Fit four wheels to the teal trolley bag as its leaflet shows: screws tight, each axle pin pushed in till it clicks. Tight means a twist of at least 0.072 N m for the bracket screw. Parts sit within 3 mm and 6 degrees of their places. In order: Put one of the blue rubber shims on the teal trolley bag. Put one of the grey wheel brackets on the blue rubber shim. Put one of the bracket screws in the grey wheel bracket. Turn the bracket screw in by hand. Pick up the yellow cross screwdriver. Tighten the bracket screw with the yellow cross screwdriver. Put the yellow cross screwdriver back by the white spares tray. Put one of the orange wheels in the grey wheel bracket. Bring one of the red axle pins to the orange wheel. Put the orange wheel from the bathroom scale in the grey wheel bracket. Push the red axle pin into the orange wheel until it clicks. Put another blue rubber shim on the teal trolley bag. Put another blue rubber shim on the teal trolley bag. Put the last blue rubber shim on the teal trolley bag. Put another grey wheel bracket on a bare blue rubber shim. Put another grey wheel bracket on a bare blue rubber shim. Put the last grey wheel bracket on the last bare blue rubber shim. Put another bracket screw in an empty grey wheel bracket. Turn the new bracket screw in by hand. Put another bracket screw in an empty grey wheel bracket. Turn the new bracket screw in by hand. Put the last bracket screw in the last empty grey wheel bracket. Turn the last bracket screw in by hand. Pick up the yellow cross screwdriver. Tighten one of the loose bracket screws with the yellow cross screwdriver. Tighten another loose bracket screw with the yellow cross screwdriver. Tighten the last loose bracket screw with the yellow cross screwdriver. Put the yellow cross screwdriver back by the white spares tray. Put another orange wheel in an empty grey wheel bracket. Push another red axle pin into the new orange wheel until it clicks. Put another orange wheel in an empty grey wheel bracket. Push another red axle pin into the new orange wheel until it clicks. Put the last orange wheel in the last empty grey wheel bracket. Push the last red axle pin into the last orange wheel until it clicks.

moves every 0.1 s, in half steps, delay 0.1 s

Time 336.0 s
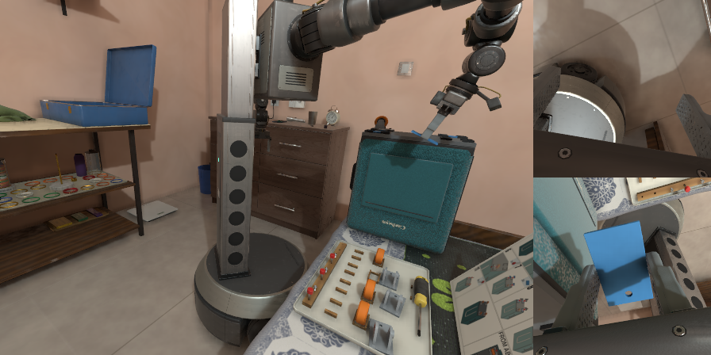C517 R623513434470593520445499417045e603431377 L494573632500600499595500532110e465451653

R596456545493500483500e541450569
R602468547494500478500e541460574
R604484548490498476500
R604502548490498473500
R587520540490500473500
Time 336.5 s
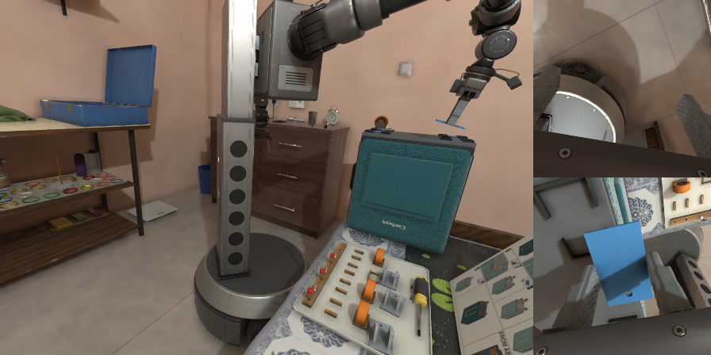C517 R650507446489599511446504416045e614422396 L494573632500600499595500532110e465451653

R563534528490500476500
R535532516493500483500
R514520505497500490500
R503506500
hold
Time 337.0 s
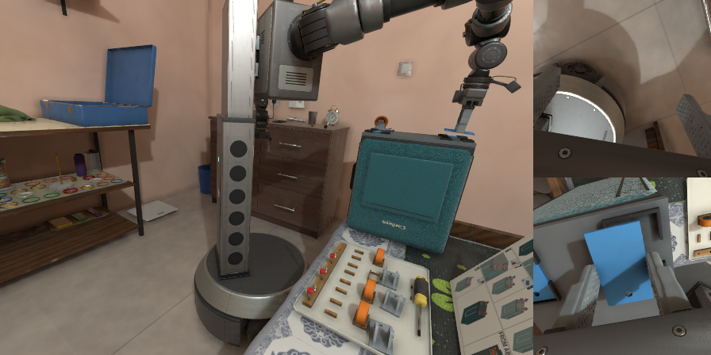C517 R657512449499600507447506416045e617424402 L494573632500600499595500532110e466451653

hold
R490510493504500498500
R481520486506500495500
R482522487
R493516493503500500500
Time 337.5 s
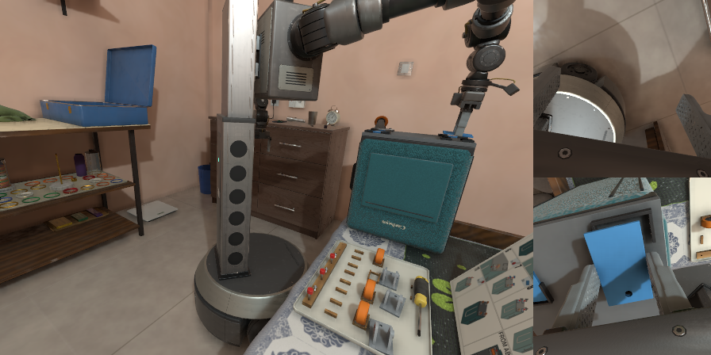C517 R654515447501599511447510416045e615426396 L494573632500600500595500532110e466451653

R502510497
R505504496500500500500
R502502494497500493500
R497504493493500490500
R497506493487502493500
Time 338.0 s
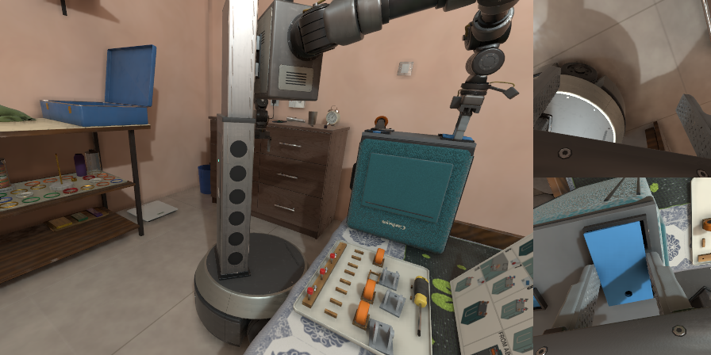C517 R655516447504600509447510416045e615427396 L494573632500600499595500532110e465451653

R500506497486500502500
R500508500487500508500
R502510501489500509500
R500508500
R500502500497500500500
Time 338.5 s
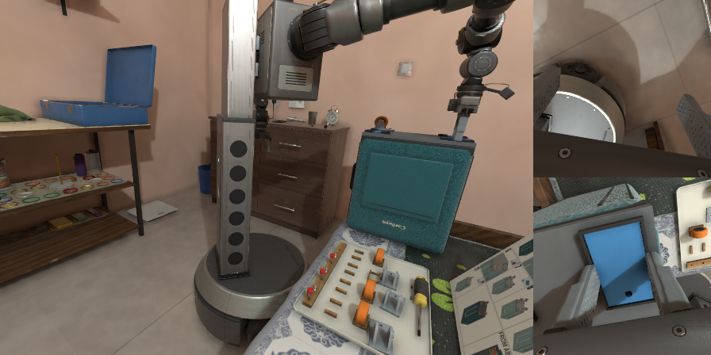C517 R655518447500600499447499415045e618427403 L494573632500600499595500532110e466451653

hold
hold
R500500500500500500511
hold
hold
hold
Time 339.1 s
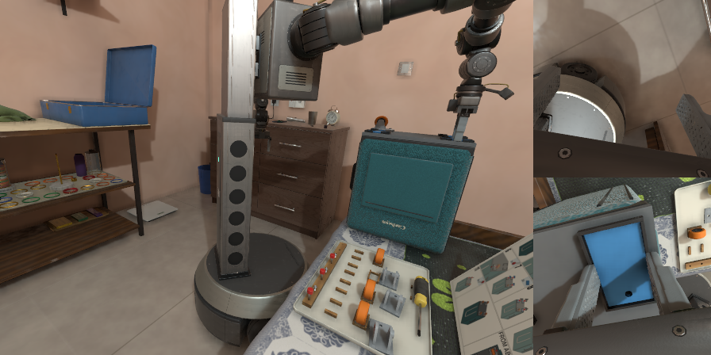C517 R654518446501600499447499415056e618426403 L494573632500600499595500532110e466451653

R500498500
R500482500e496482502
R499464494
R498454469503490500500
R491460437507480500500
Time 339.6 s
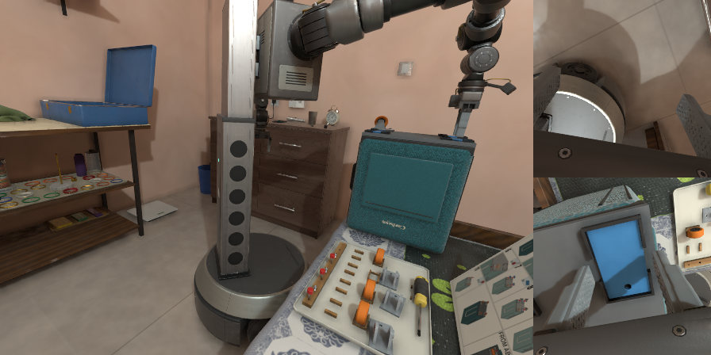C517 R654511443501600500451500413056e616422401 L494574632500600499595500532110e466451653

R481482407508472499500
R466506397508468499500
R457528400508466499500
R449542407507466497500
R444556417505466496500
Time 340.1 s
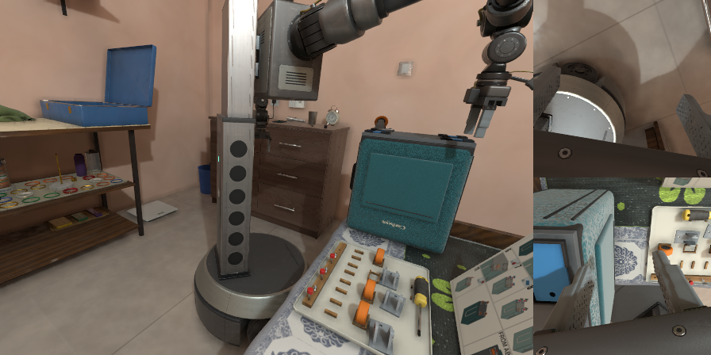C517 R646514421502600507474507404056e602427377 L494573632500600499595500532110e466451653

R439564424504468498500
R438572428504468498500
R439578434502466497500e436570439
R437582440502466497500e433570442
R437582444501468496500e437562454
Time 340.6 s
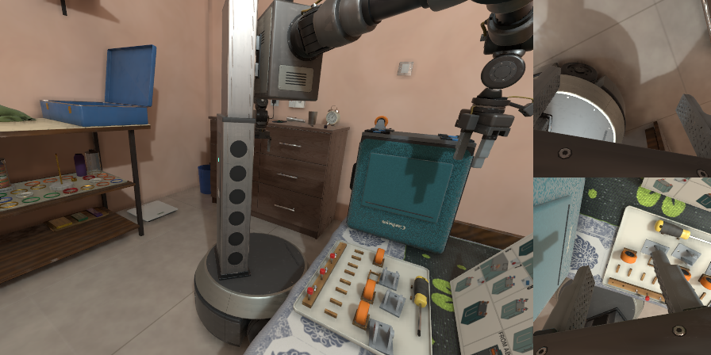C517 R629535402502599511506510401056e585443360 L494573632500600499595500532110e465451653

R439582448501468496500e443548463
R437586450500466497500e447538471
R440588454500466497500e452530478
R439592458498468496500e460526484
R438594460498468496500e471522489
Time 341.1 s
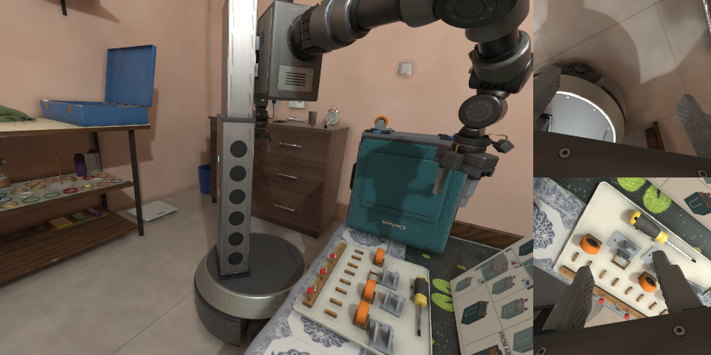C517 R615555391501599510532509406056e573453353 L494573632500600499595500532110e465451653

R439592461495468496500e482518494
R441594462495466496500e493520500
R443596466495466496500e504526505
R443598469494466498500e512536511
R445600470493466500500
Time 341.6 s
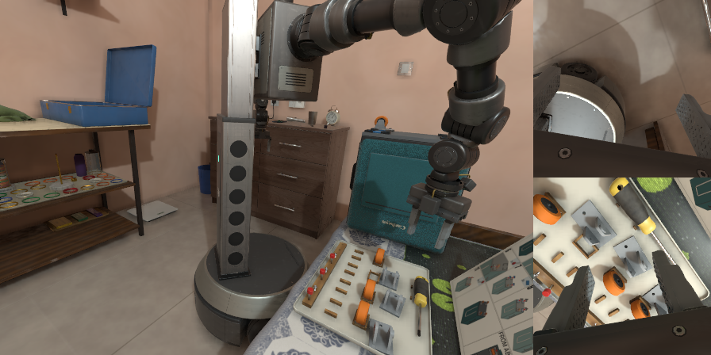C517 R599582382501600506561504421056e573459353 L494573632500600499595500532110e465451653

R447600474493468500500
R456596478494470498500
R465584484493474500500e520560524
R477566491493480500500e516550522
R490536497496490499500
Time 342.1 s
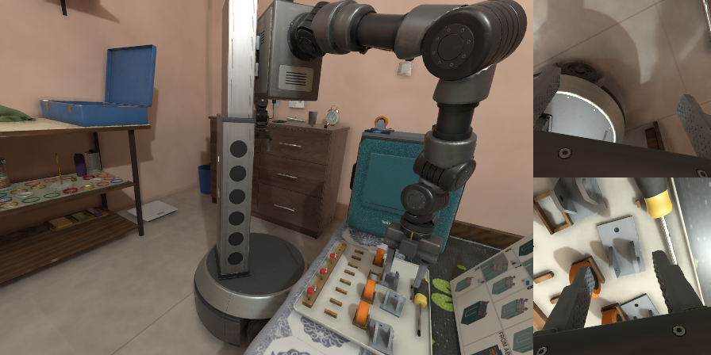C517 R590602377500600500576500435056e579473359 L494573632500600499595500532110e465451653

R498512499498496499500
hold
hold
hold
R496524495
R493546493501502498500
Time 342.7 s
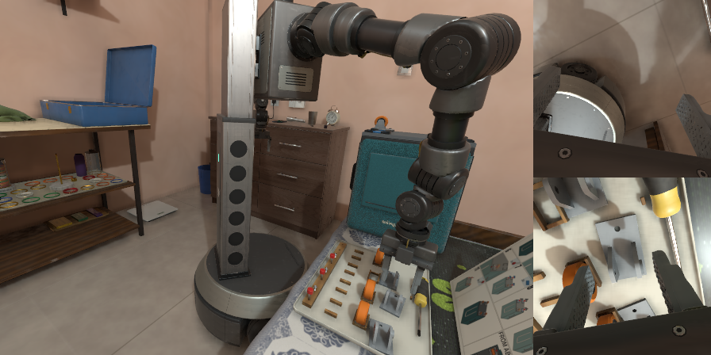C517 R589605377500600500577499437056e580475360 L494573632500600499595500532110e465451653

R494558495
R498552499
R500540500
R500526500
R501512498
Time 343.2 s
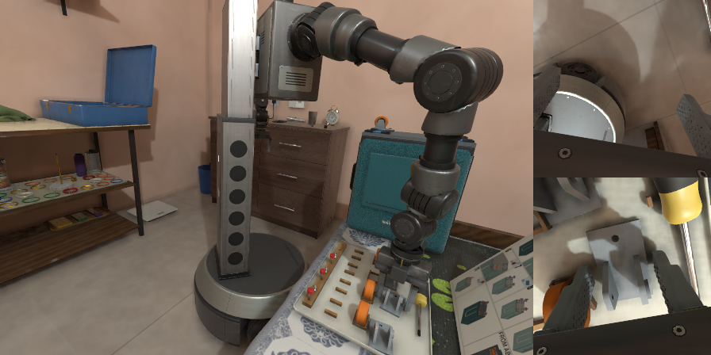C517 R589617376501600500577499436056e582485366 L494573632500600499595500532110e465451653

R500506500
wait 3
R500500500500500500460
R500500500500500500460
R500500500500500500460
hold
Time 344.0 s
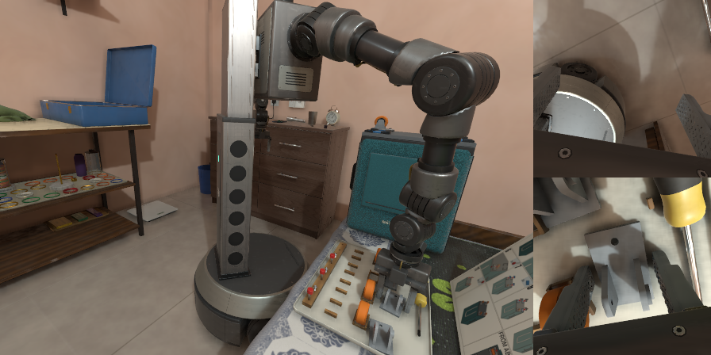C517 R589617376501600500577499436046e582486366 L494573632500600499595500532110e465451653

R500500500500500500490
R501500498500500500490
R500488500500500500490
R500466500
R504440501502504504500
R516420504506514512500
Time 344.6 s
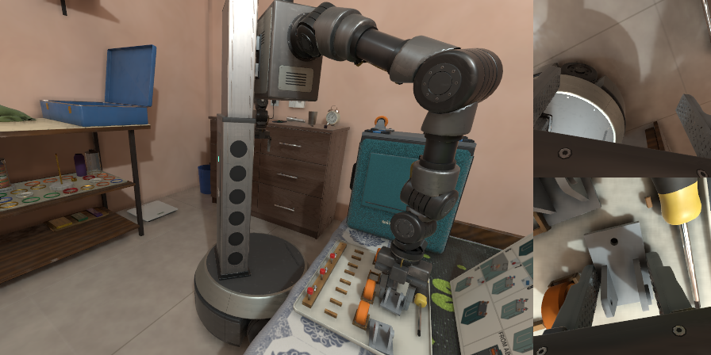C517 R589611376500600500576500435045e581480363 L494573632500600499595500532110e465451653

R527408510509522519500
R534398517508526523500
R533394526508528523500
R533392533506530522500
R531392539505530521500
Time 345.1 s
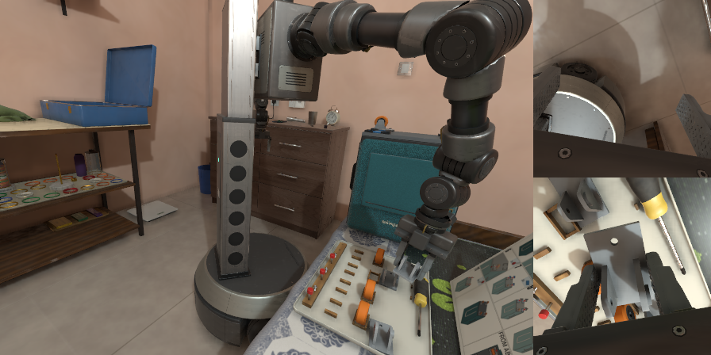C517 R597586381485598509559516421045e579465357 L494573632500600499595500532110e465451653

R529394545502528521500
R527396552500528520500e515468503
R523398556500528517500
R523398561501528516500
R519400566499528514500
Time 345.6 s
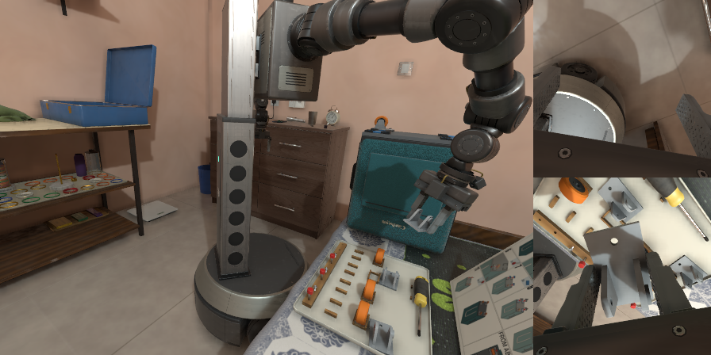C517 R603562392475596514538523410045e580457357 L494573632500600499595500532110e465451653

R519404570495528514500
R515408575493528513500
R516410581495528511500
R514412584494528508500e540466524
R510416586494528505500e542452528
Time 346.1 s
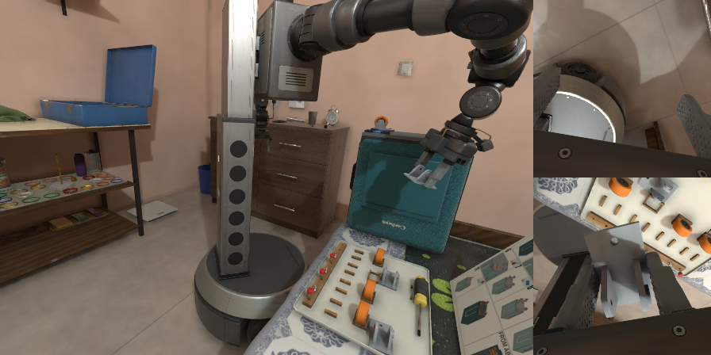C517 R607537412470594518511522403045e587452360 L494573632500600499595500532110e465451653

R509418590492528504500e547440534
R506424591490528503500e548440540
R505428592490528500500e547438544
R503430596491528499500e547436551
R500436599492528497500e548442560
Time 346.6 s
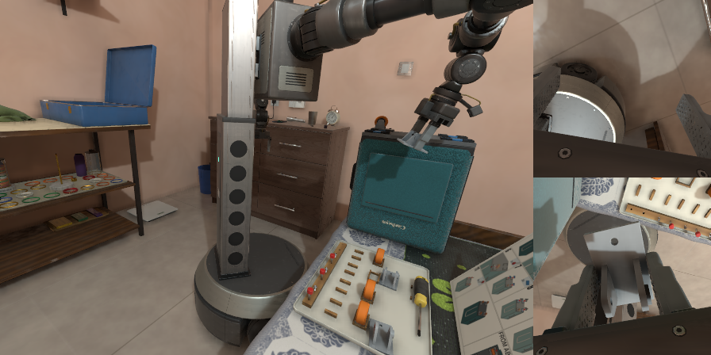C517 R609519433473595517488514402045e599436371 L494573632500600499595500532110e465451653

R499444600491528496500e551448569
R498448605490528493500
R496454611490528490500
R494466611489528487500
R492484610491528486500
